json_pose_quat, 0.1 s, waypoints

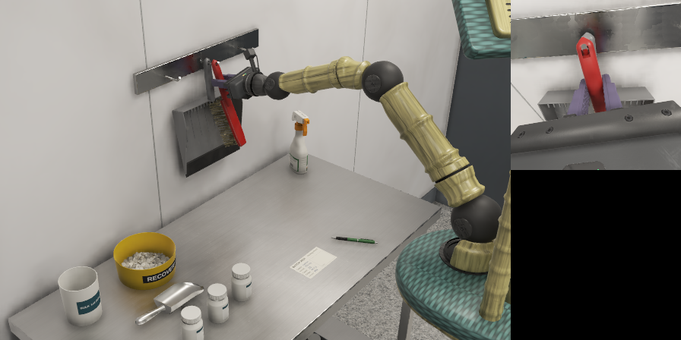R 881 -7 437, 98 2 -19, 5 -99 15, 22. Camera -372 1250 1181, 57 -64 -51, -75 -66 -1
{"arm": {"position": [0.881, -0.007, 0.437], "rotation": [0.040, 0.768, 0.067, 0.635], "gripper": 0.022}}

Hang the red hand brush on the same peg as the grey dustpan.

{"arm": {"position": [0.886, 0.000, 0.435], "rotation": [0.002, 0.761, 0.009, 0.649], "gripper": 0.000}}
